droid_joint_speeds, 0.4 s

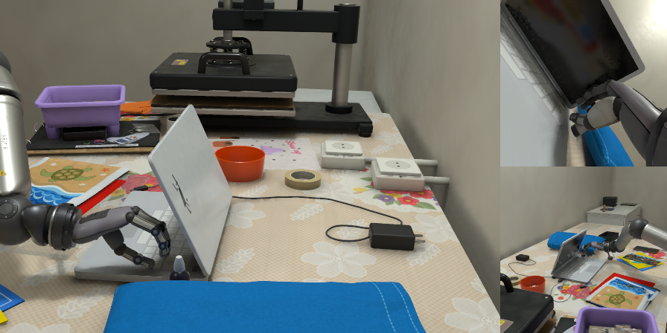R joints 125 51 -66 74 -37 67 44, 320 -743 43, 51 -49 -71, 64 -34 69, 18, tips 13 24 104, 18 55 106, 4 55 105, -10 56 102. Torso joints 577. Camera 5 -1340 430, 59 72 -35, 78 -63 2

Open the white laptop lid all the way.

[-0.07, -0.15, 0.05, 0.03, 0.14, -0.32, -0.12, 0.76, 0.000, 0.000, 0.000, 0.000, 0.000, 0.000, 0.000, 0.000, 0.000, 0.000, 0.000, 0.000, 0.000]
